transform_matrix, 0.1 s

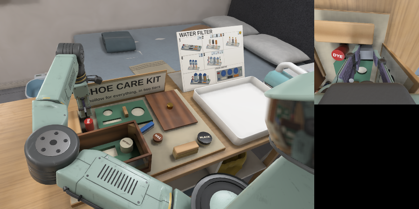R 830 59 903, 0 0 -100, 99 -16 0, 33. Base. Camera 201 199 1458, 59 -48 -65, -59 -81 6
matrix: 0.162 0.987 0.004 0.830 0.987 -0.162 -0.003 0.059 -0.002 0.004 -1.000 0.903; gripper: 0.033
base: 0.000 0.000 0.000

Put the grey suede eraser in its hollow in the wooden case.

matrix: 0.158 0.987 0.004 0.829 0.987 -0.158 -0.003 0.059 -0.002 0.004 -1.000 0.924; gripper: 0.025
